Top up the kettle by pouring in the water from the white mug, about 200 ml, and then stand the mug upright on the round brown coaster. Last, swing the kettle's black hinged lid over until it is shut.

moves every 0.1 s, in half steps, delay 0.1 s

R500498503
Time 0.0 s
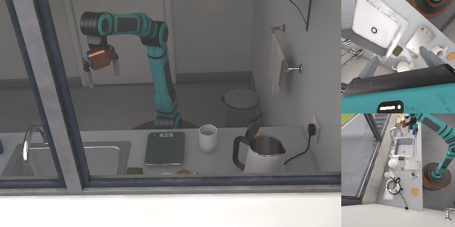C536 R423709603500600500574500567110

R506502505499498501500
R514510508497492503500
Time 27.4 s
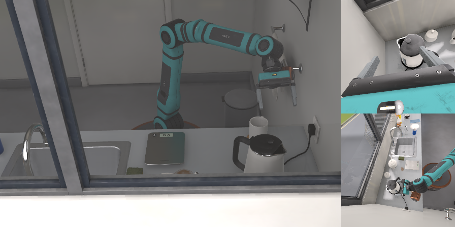C536 R583727568503561421400506501110

hold
hold
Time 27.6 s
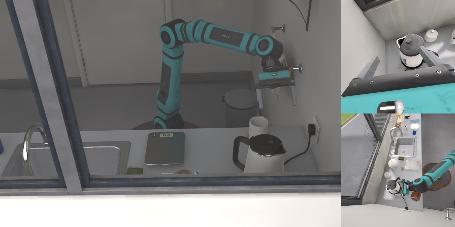C536 R583727568503561421400506501110

hold
hold
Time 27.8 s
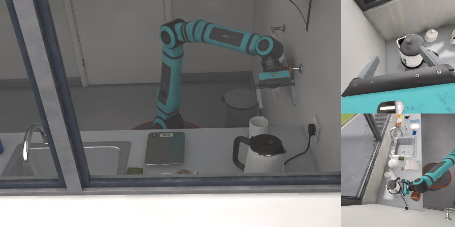C536 R583727568503561421400506501110

hold
hold
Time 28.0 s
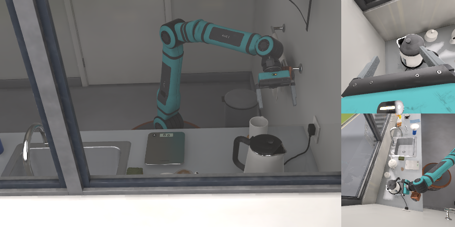C536 R583727568503561421400506501110

hold
hold
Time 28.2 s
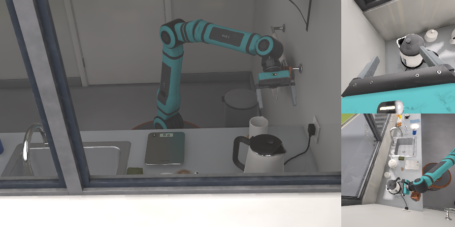C536 R583727568503561421400506501110

hold
hold
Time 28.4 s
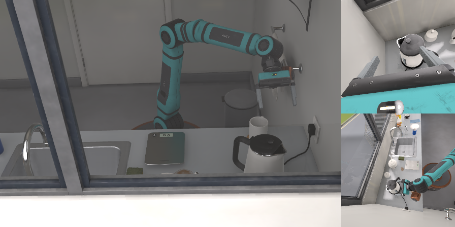C536 R583727568503561421400506501110

hold
hold
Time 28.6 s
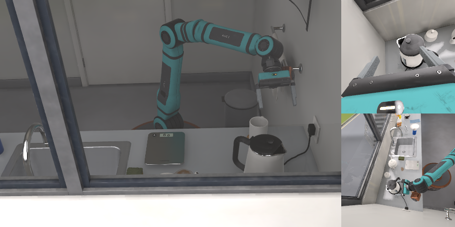C536 R583727568503561421400506501110

hold
hold
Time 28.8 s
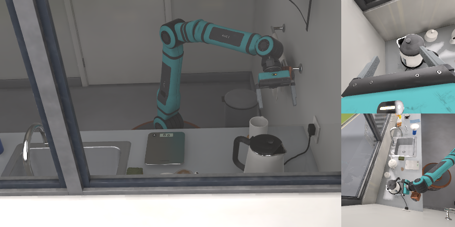C536 R583727568503561421400506501110

done
